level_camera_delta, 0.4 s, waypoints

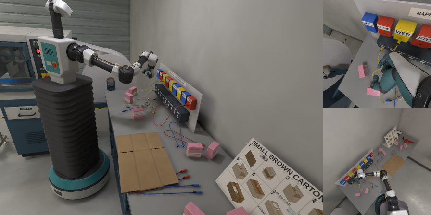R -104 505 1542, -70 65 29, 69 54 48, 14, tips 18 26 106, 17 67 107, 6 43 74, -10 40 66, -22 39 60. Base. Camera 764, 4 47 88, 100 -9 0

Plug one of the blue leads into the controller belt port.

R500500503500500500500t500500500i500500500m500500500r500500500l500499499 B490488494
